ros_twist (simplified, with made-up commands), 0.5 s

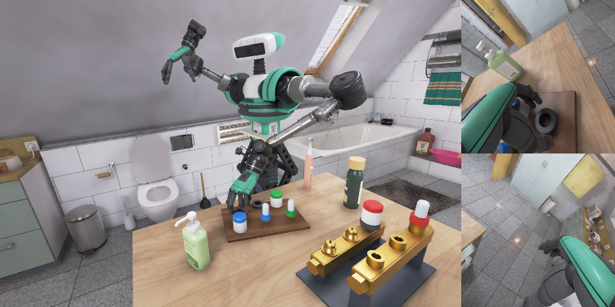R 429 31 1396, 0 0 -100, 100 0 0, 96, tips 15 -12 123, 21 106 124, 4 106 125, -13 107 122, -28 104 102. L 371 394 954, 0 -1 -100, -97 -26 0, 57, tips 15 -11 125, 24 -83 125, 6 -83 125, -10 -40 66, -22 -40 59. Base. Camera 678 972 1393, -41 -85 -34, -89 46 -7

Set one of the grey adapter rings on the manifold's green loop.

right_twist: {linear: {x: 0.000, y: 0.000, z: 0.000}, angular: {x: 0.00, y: 0.00, z: 0.00}}
right_gripper: {position: 0.096}
right_thumb: {thumb_x: 0.000, thumb_y: 0.000, thumb_z: 0.000}
right_index: {index_x: 0.000, index_y: 0.000, index_z: 0.000}
right_middle: {middle_x: 0.000, middle_y: 0.000, middle_z: 0.000}
right_ring: {ring_x: 0.000, ring_y: 0.000, ring_z: 0.000}
right_little: {little_x: 0.000, little_y: 0.000, little_z: 0.000}
left_twist: {linear: {x: 0.000, y: 0.000, z: -0.031}, angular: {x: 0.00, y: 0.00, z: 0.00}}
left_gripper: {position: 0.040}
left_thumb: {thumb_x: -0.001, thumb_y: -0.011, thumb_z: 0.000}
left_index: {index_x: -0.001, index_y: 0.018, index_z: -0.001}
left_middle: {middle_x: 0.000, middle_y: 0.018, middle_z: -0.002}
left_ring: {ring_x: 0.000, ring_y: 0.000, ring_z: -0.001}
left_little: {little_x: -0.001, little_y: 0.002, little_z: 0.001}
cmd_vel: {linear: {x: 0.000, y: 0.000}, angular: {z: 0.000}}
